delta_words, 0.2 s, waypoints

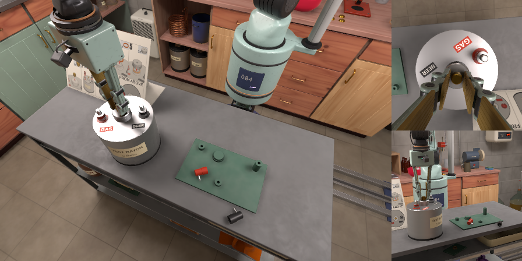R -231 440 402, 0 100 0, -81 0 59, 27. Camera 671, 1 82 57, 100 -1 0

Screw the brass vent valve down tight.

R right 0 ccw 18 close 1
